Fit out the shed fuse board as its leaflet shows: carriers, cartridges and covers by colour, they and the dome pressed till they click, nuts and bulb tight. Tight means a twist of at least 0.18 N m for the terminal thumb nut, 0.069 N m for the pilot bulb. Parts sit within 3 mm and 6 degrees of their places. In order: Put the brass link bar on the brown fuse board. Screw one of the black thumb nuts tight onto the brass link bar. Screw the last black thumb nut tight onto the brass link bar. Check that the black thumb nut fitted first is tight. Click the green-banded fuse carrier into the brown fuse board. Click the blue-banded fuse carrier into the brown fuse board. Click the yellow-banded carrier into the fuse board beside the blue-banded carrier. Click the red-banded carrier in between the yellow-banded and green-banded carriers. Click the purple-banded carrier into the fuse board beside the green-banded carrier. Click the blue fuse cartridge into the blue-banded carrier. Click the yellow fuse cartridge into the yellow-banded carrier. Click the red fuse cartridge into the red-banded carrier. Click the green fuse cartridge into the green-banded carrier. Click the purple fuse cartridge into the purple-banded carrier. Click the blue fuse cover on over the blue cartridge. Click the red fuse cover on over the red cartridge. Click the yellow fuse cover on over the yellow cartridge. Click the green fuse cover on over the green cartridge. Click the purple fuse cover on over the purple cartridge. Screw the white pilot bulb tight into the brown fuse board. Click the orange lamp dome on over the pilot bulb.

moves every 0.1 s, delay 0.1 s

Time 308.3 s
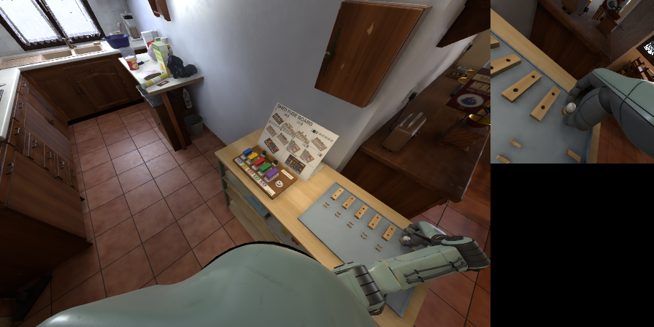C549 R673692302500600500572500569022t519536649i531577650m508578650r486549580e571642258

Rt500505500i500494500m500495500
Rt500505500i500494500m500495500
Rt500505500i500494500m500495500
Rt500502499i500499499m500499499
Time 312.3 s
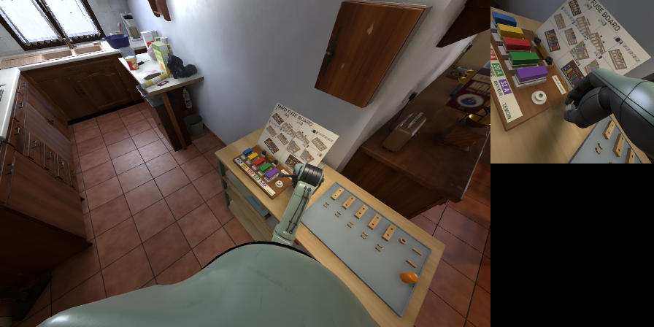C549 R555678368500600499532500595012t519541649i531571650m508572650r486552567e517665273

R464507520501496501500
R477511513500497501500
R489508506
hold
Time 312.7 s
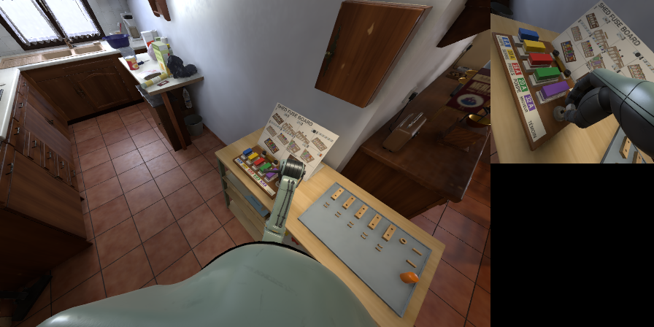C549 R544681375500600499527501596012t520541649i531571650m508572650r486552567e514665274

hold
hold
R500500500
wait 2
R500504500
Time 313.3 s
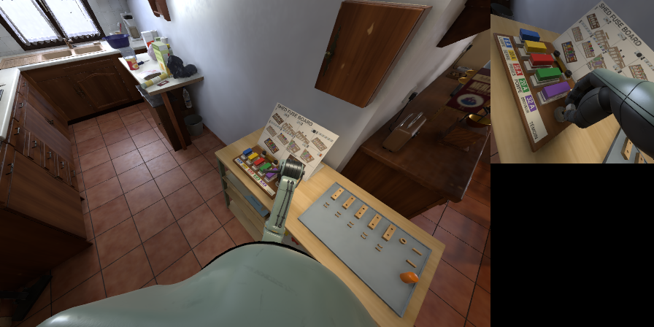C549 R544681375500600500527500596012t520541649i531571650m508572650r486552567e514665274

R500508500
R500508499
R501505499
R501503500
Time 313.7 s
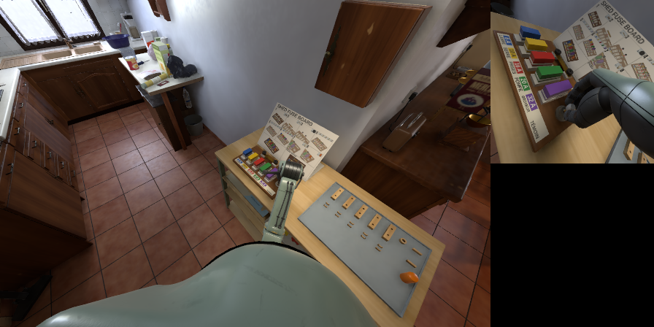C549 R544684375500600500527500596012t520541649i531571650m508572650r486552567e513666273

R501502501
R500502502
R498501502
R498500500
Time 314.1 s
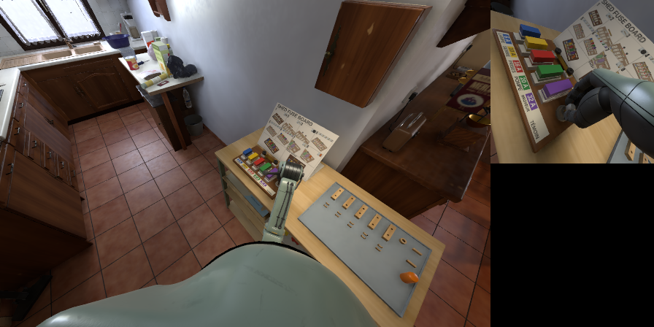C549 R544685375500600500527501596012t520541649i531571650m508572650r486552567e513666273

R498500498
R499501498
R501501498
R501502499
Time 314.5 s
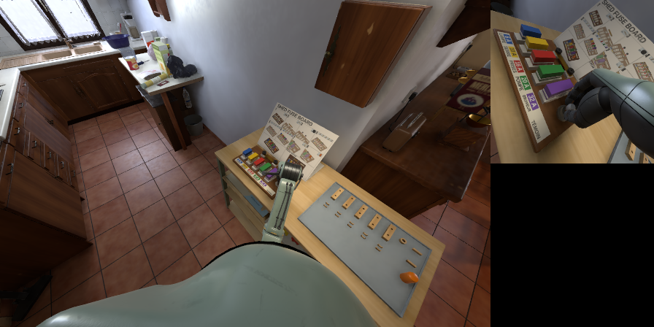C549 R544685375500600500527500596012t520541649i531571650m508572650r486552567e513666272

R500502500500503500500
R500502500500515500500
R500502501500527500500
R499502501499533500500
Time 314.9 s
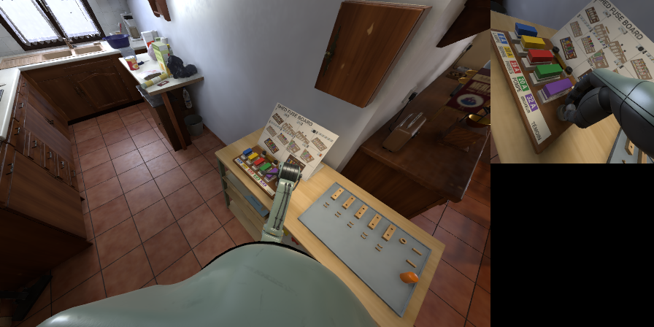C549 R544685375500600501536500593012t520541649i531571650m508572649r486552567e512666272

R499502501499535500500
R499502501499535499500
R499501501499532499500
R499498501500520500500
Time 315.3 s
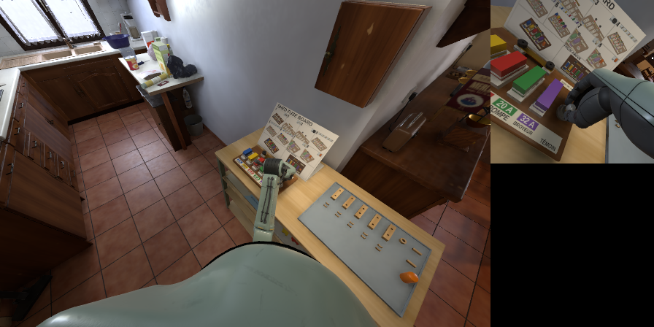C549 R544685375500600500581500558011t520540649i531570650m508572649r486552567e507665278

R499494500
R500494500
hold
hold
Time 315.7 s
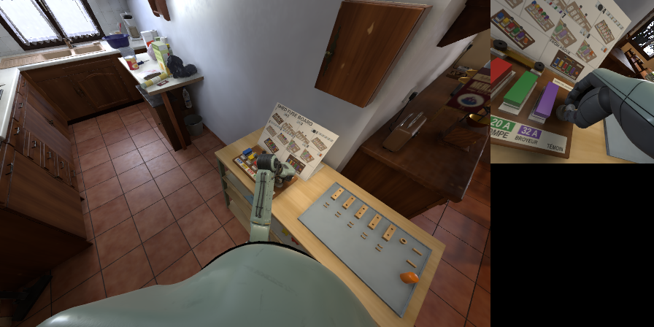C549 R543685375500600500587500549012t520541649i531571650m508572650r486552567e507664279

R500498501t501507498i499497499m500497499
R501500501t500499500i500499500m500499500
Ri500501500m500501500
R499500501i500501500
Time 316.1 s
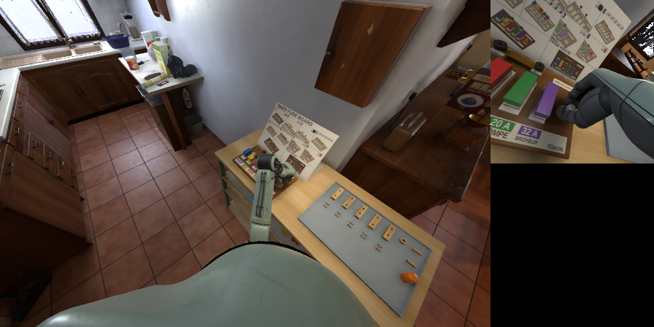C549 R544685375500600501587500549014t519539649i531571650m508573650r486552567e507664280

R493501504t500500499i500502500m500502500
R489501504i500502500
R497501491499500500500t500496500i500504500m500503499
R509502478
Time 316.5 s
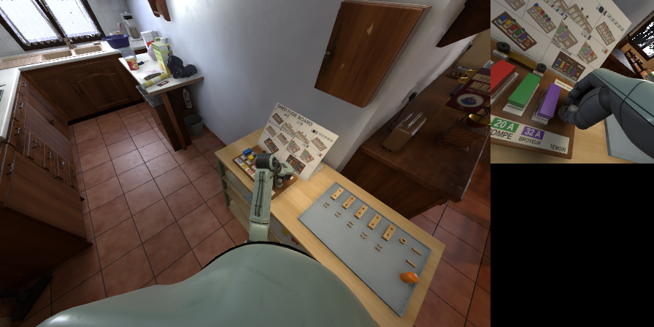C549 R541684376500600501587499549019t519539648i531573650m509579652r486552567e506664279

R517502484
R519502501t500499500m500499500
R504501521i499499499r500499501
R486501532r500498506
